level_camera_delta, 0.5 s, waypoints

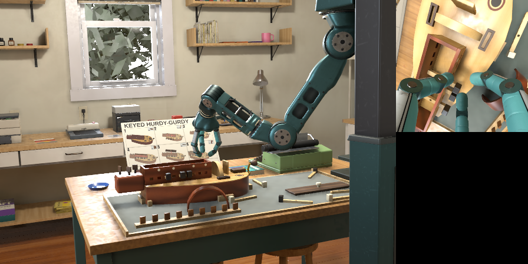R 13 314 1651, -8 97 22, 23 23 -94, 29, tips 0 -23 153, 20 11 152, -20 11 152. Base. Camera 503, 0 14 99, 100 3 0

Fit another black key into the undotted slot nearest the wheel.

R671500619489529501501t500500500i500501500m500500500 B500500500
